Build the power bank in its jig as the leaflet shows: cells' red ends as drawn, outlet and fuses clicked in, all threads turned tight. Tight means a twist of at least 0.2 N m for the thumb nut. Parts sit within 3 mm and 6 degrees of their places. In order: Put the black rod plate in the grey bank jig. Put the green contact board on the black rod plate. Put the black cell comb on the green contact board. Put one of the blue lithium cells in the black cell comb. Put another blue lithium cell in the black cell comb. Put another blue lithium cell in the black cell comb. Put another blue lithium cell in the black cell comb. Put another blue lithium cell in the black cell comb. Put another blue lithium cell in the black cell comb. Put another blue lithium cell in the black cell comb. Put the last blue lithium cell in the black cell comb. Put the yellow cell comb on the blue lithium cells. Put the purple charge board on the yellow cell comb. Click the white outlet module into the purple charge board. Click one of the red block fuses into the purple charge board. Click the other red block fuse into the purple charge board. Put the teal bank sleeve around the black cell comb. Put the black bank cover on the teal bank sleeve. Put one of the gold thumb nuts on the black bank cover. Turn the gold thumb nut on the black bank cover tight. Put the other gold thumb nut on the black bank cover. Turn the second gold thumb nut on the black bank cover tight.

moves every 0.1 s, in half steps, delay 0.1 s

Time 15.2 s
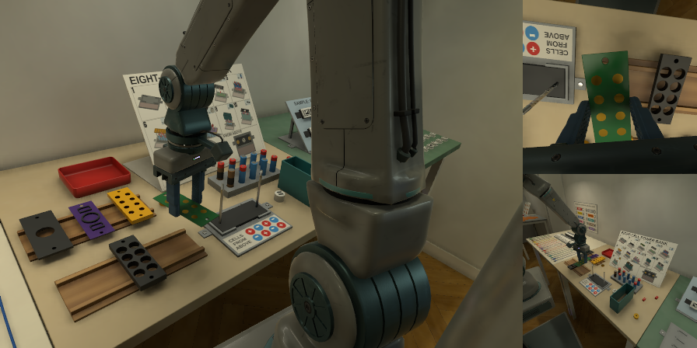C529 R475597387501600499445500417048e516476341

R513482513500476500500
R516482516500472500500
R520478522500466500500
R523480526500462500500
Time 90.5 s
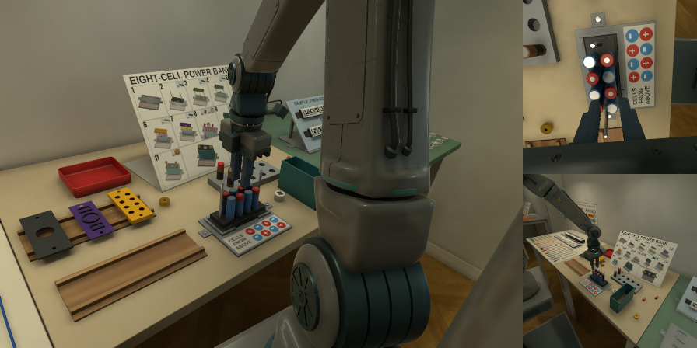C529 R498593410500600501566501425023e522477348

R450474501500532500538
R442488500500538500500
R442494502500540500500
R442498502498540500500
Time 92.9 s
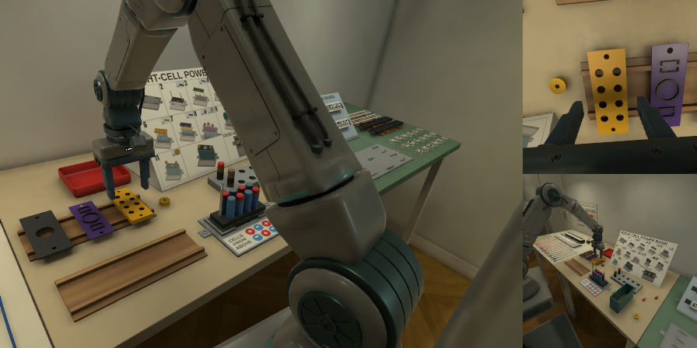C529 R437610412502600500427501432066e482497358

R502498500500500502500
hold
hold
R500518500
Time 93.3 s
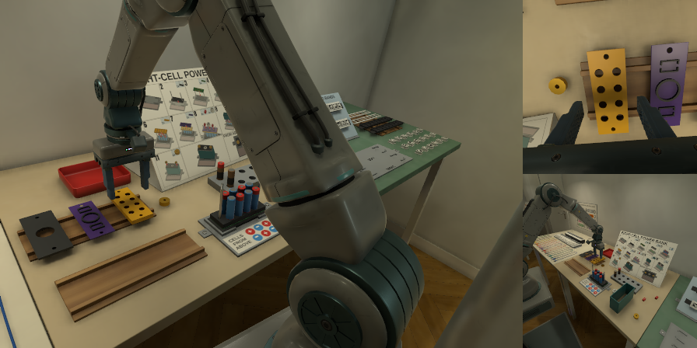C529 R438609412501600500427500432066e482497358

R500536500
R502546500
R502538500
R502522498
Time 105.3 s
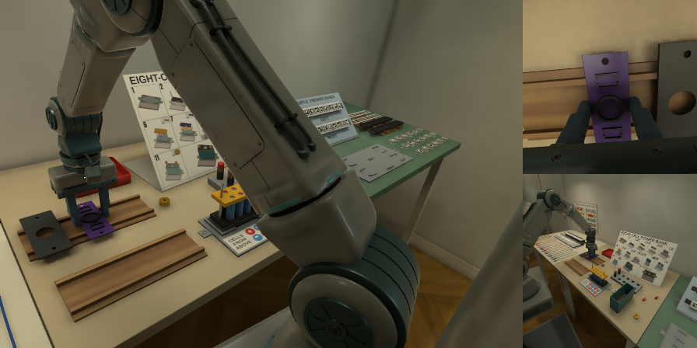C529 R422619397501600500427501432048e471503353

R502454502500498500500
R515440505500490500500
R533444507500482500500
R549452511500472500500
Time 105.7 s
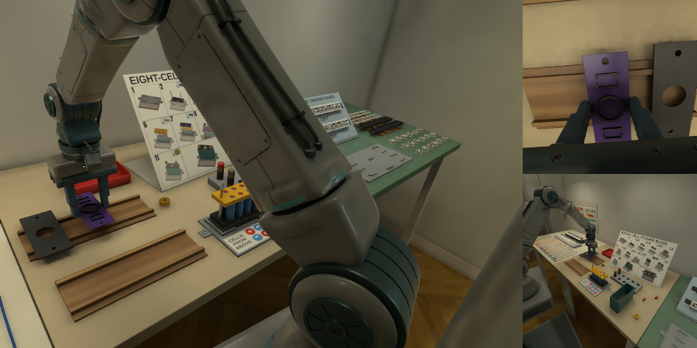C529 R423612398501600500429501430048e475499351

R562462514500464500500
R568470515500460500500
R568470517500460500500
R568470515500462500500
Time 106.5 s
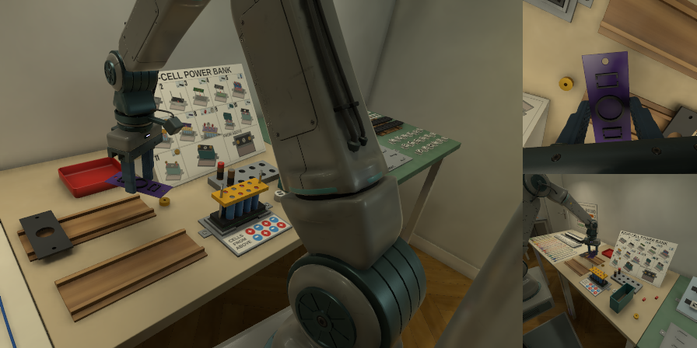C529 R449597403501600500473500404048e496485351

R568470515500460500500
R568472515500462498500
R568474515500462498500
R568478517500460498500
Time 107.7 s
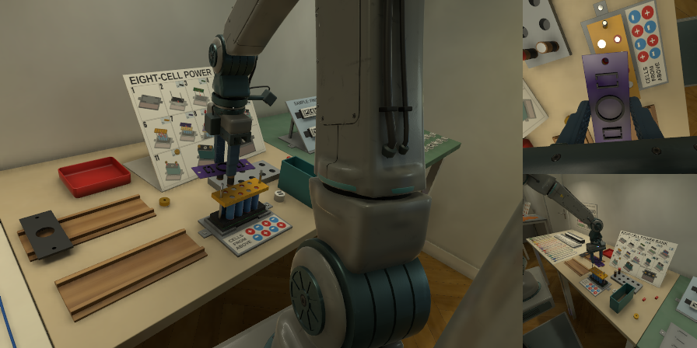C529 R492588412501600500555500417048e520477347

R537520508500480498500
R519516504500490498500
hold
hold
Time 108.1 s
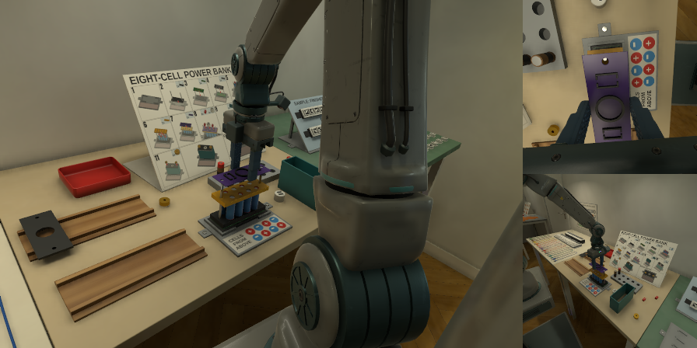C529 R500592414501600500568499427048e522478349

hold
R500504502500500502500
R500510502500500504500
R500512500
R500510500
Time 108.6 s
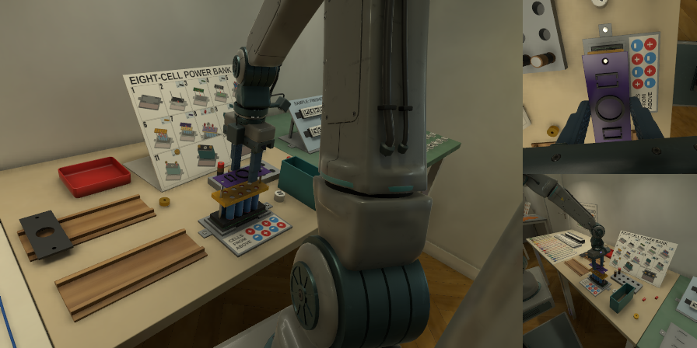C529 R500593415500600500568500427048e522478350

R500506500
hold
hold
hold
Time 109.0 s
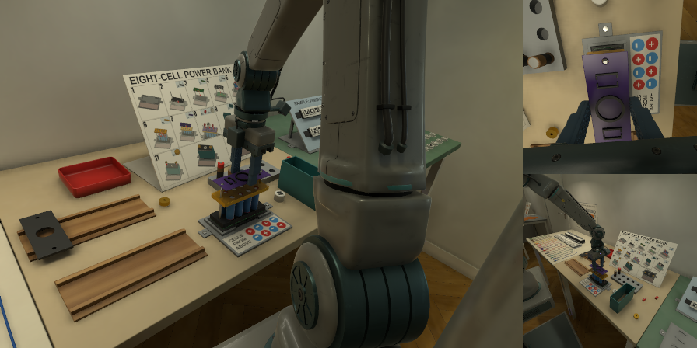C529 R500594415499600500568500427048e522478351

R500514500
R500528500
R500528500
R498520500
R500516498
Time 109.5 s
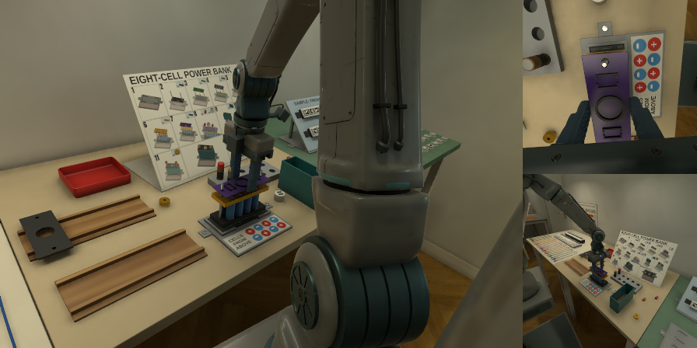C529 R500598415500600500568500427048e521479353

R500516500
R500510500
hold
hold
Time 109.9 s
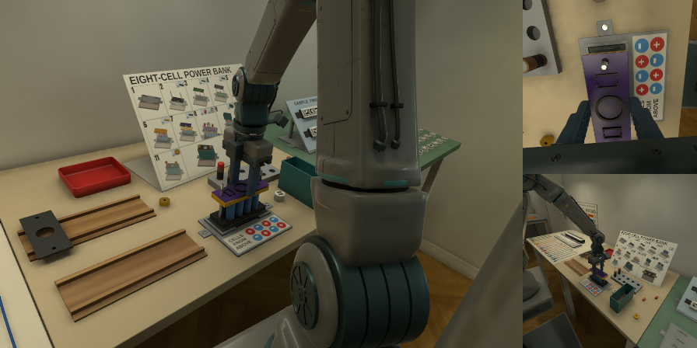C529 R500601415499600500568500427048e521480355

hold
R500500500500500500510
R500500500500500500509
hold
hold
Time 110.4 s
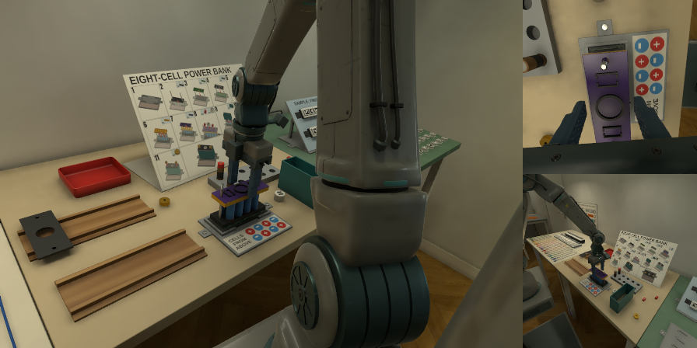C529 R500601414499600500568500427058e521480355

hold
hold
R500478500
R505460506
R525464526500506500500
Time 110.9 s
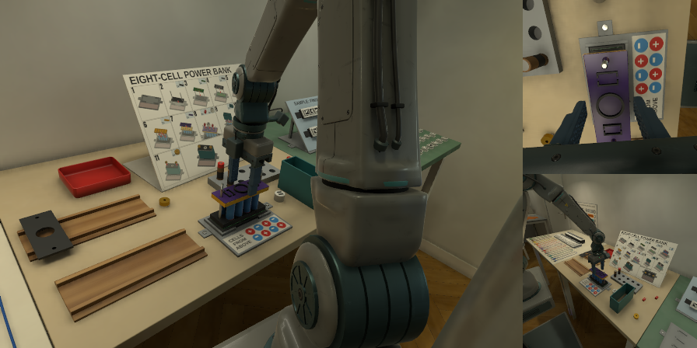C529 R500599415499600500568500427057e521480354

R547486549500510500488e506508518
R565502568500514498500
R574506575500516498500
R578508578500516498500
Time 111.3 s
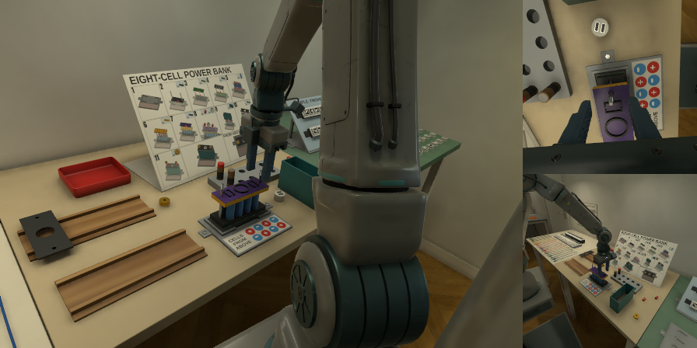C529 R510596425500600500562500422045e523481356

R576516577500516500500
R558536558500512500500
R538558536500508498500
R516562516
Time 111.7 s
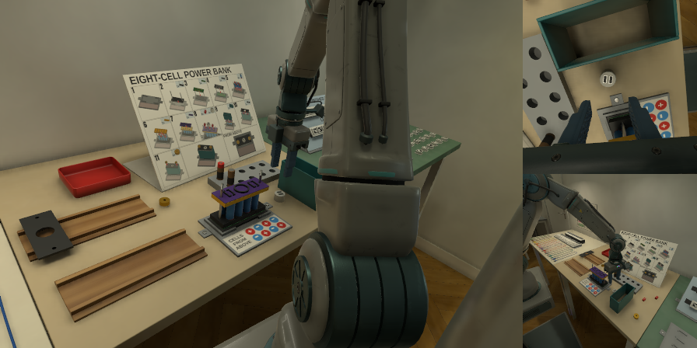C529 R524601438500600499554499416045e527487368

R505550506502502500500
R500528500
hold
hold
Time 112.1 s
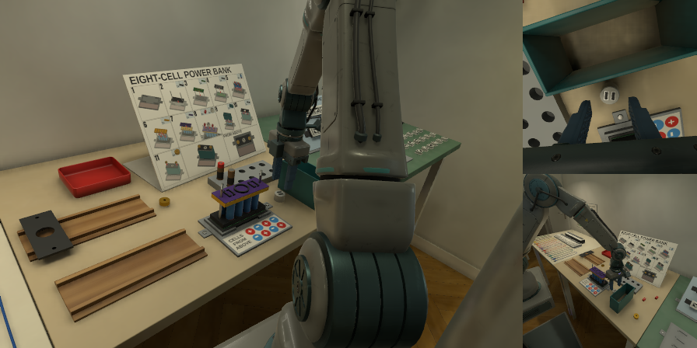C529 R526610440501600500553499415045e527492375

hold
R500512500
R500528500
R500536498
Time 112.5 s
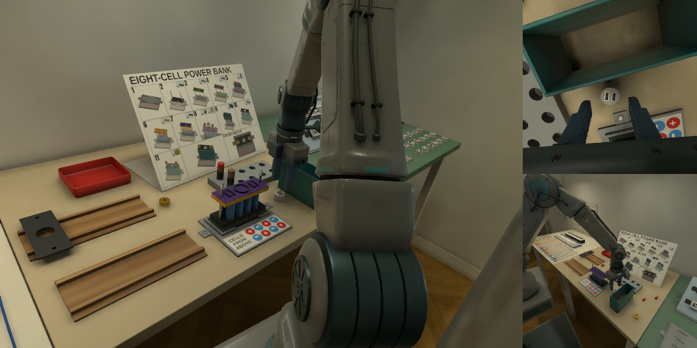C529 R525612440501600500553500415045e527492375

R500536500
R500532500
R500528500
R502516498
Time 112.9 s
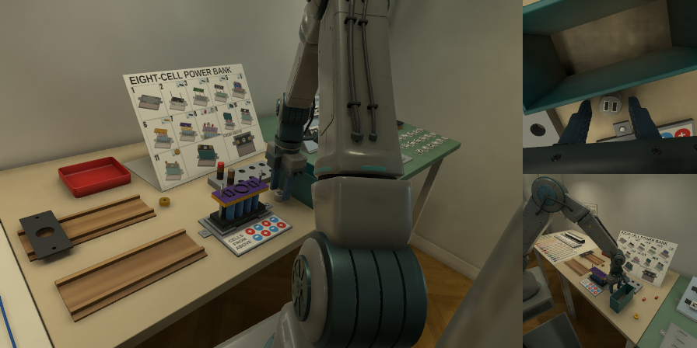C529 R525619440501600500553499415045e527495379

hold
R500500500
hold
R500500500500500500460
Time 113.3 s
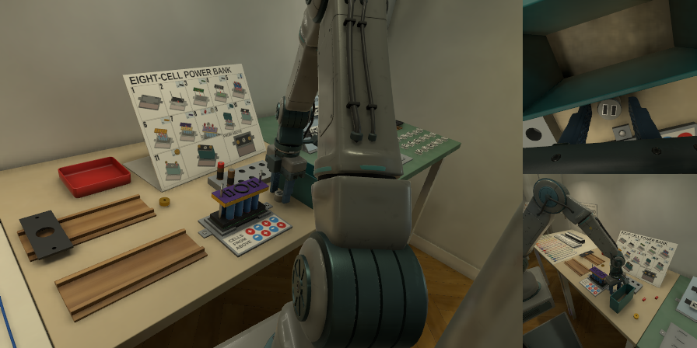C529 R526620440501600500553500415045e527496380

R500500500500500500460
R500500500500500500463
hold
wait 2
R500476500
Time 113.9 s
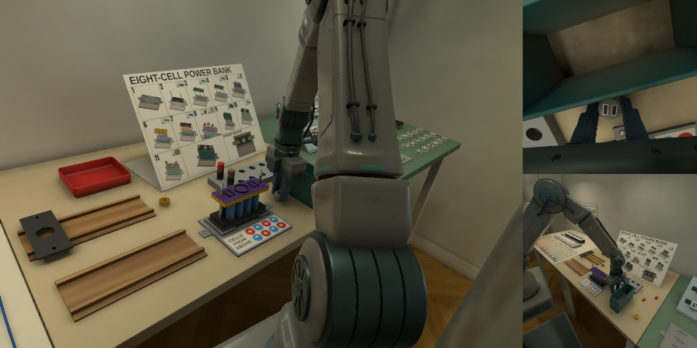C529 R525620440501600500553500415028e527496380

R500450500
R500420500
R498402498
R489394489500496500500
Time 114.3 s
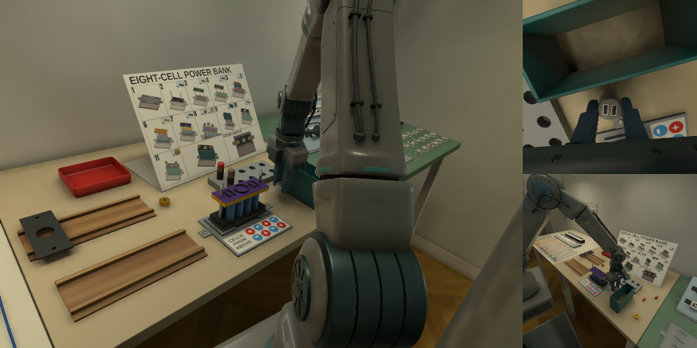C529 R525611440501600500553500415028e527492375

R475396476502490502500
R457414456504484504500
R440436440505478506500
R428462427507474505500
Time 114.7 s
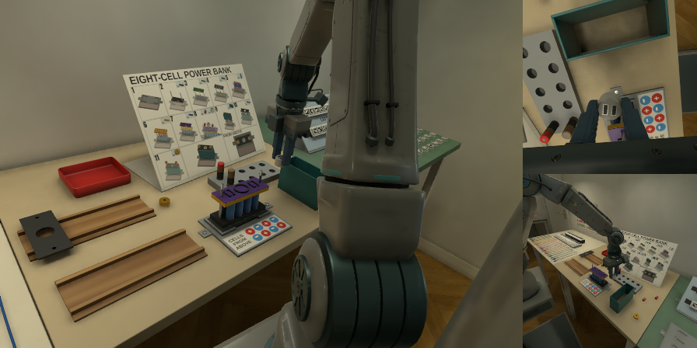C529 R521590435499600502558502419028e527483361

R426484425507472505500
R430518429505472508500
R440544440505474508500
R458552458503480506500
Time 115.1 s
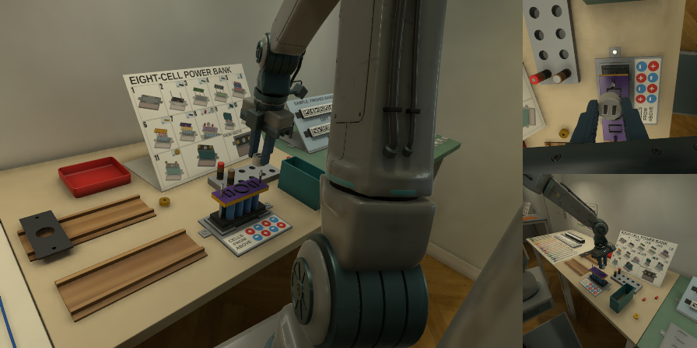C529 R506587420495600506573508432028e526477347

R475542474502488504500
R491526491
hold
R500500500
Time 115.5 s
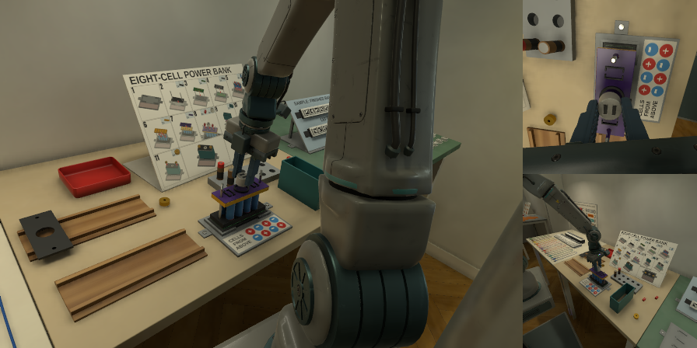C529 R500596414491599507579512439028e525477348

hold
hold
R500506500500500498500
R500510498
R500512498
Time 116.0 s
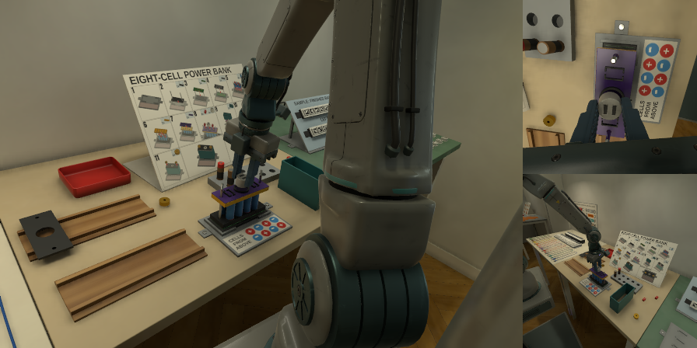C529 R500596414492599507579511439028e525477349

R502508500
R502504498
R504502498
R502502498495500494500
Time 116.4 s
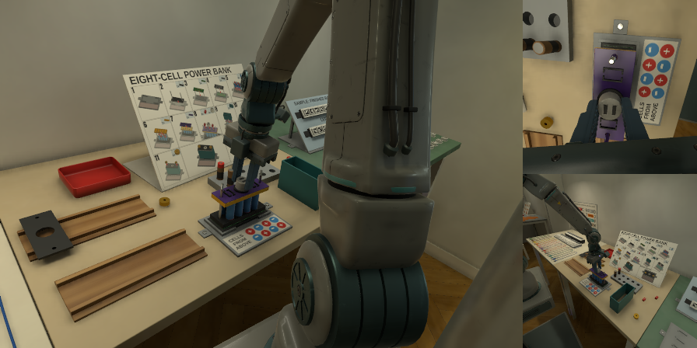C529 R500598414492599507579511439028e525478350

R500504500491500489500
R496506502491500487500
R498506502491500487500e476510517
hold
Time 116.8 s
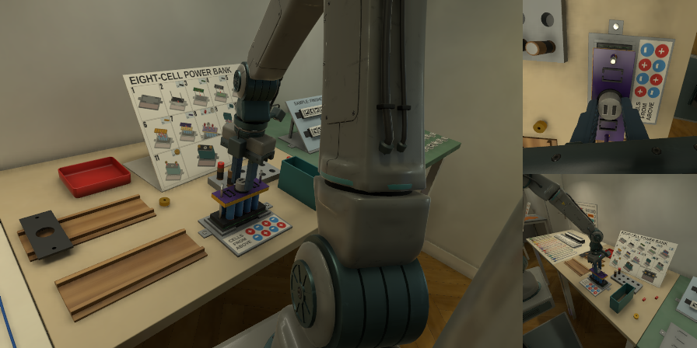C529 R500599414499600502579502439028e523479352

hold
hold
R500510500
R500516500
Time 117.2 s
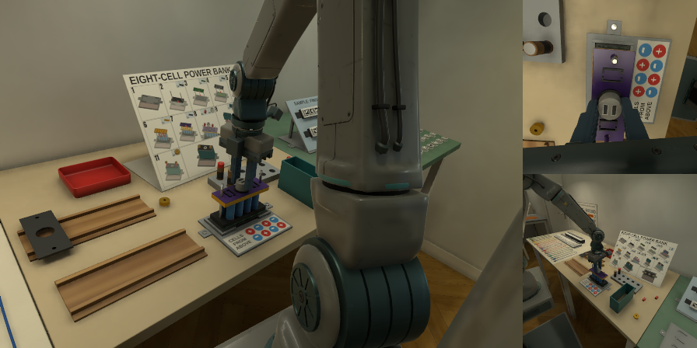C529 R500599414501600500579499439028e521480353

R500518500
R500522500
hold
hold
R498510500
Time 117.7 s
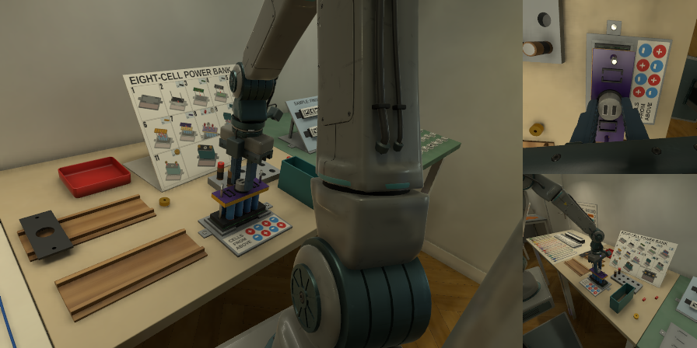C529 R500599414501600500579499439028e520480354

R498500500
R498496500
R500492500
hold
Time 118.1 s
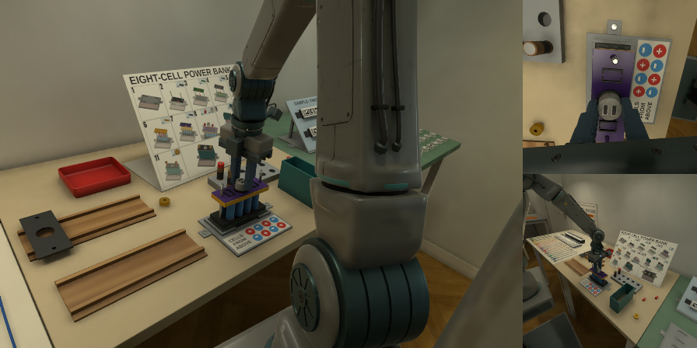C529 R500599414501600500579499439028e520480353

hold
hold
R500504500502500500500
R500508500502500498510
R500508500502500498509
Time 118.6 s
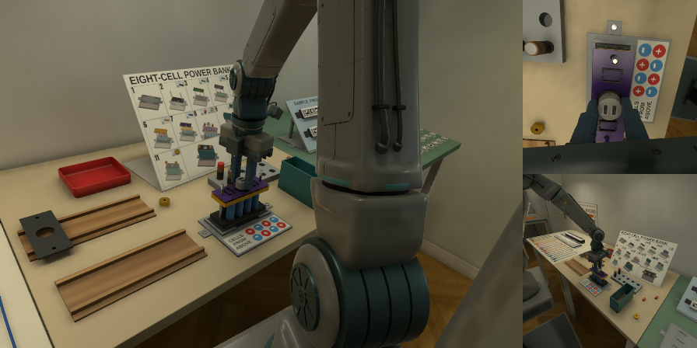C529 R500598414501600500579499439028e521479353

hold
hold
hold
hold
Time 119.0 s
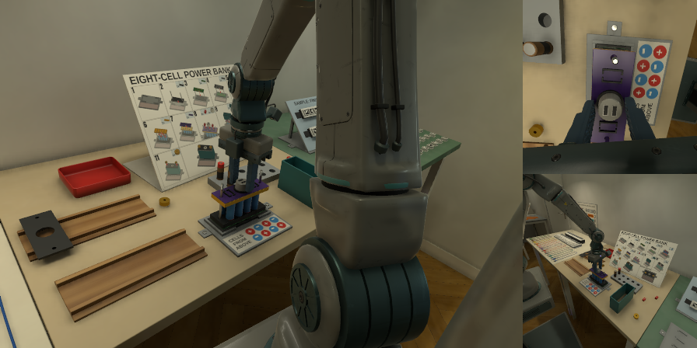C529 R500599414502600501579499439037e520480353

R500476500
R502450502
R510428515500502500500
R520428534500504500500
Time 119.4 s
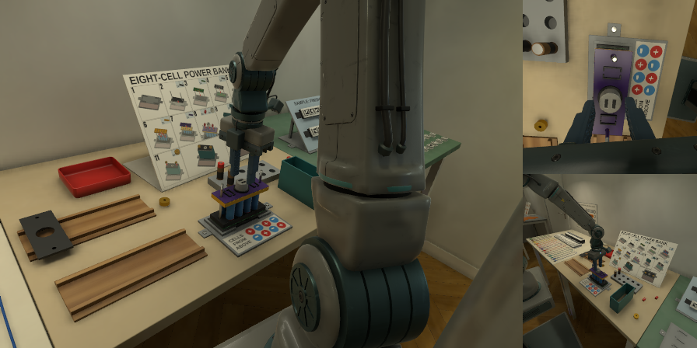C529 R500593414502600501579499439037e521478350

R537458563500508500500
R549496583498510500500
R556520597498512500500
R558526599500512500500
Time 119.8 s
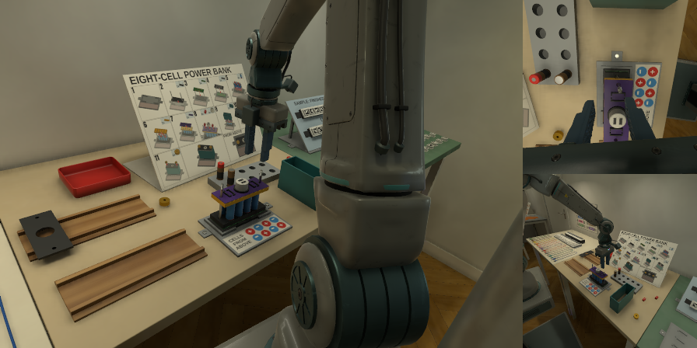C529 R508586428502600500575499434037e523479353

R558524595500512500500
R556526595500512500500
R556526597500512500500
R558524597502512502500
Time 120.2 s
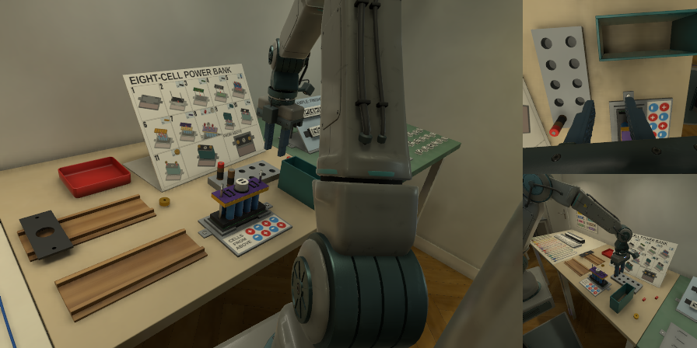C529 R520591448502600500569498428037e525488369

R558524597502512502500
R556524595500512500500
R554526595500512500500
R554528591502512500500
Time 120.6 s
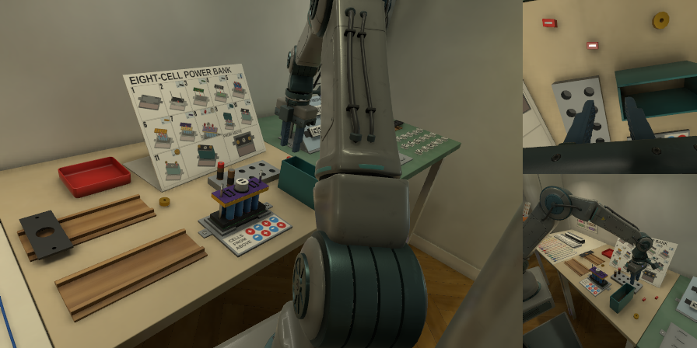C529 R532596468501600499563498422037e530501385

R543546570502510500500
R529564545
R512566523
R503554508
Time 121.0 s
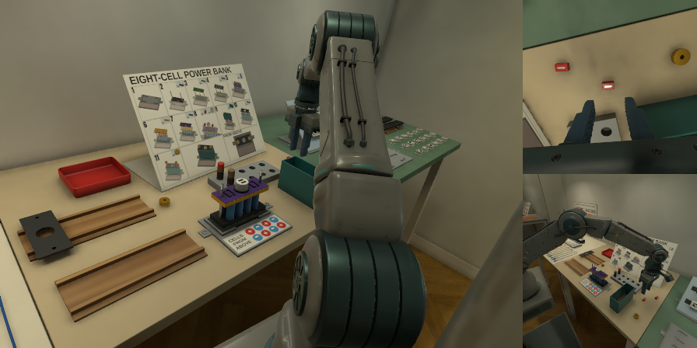C529 R540607480501600499559499419037e534517397

R500530500
R498512498500502500500
R500500500
hold
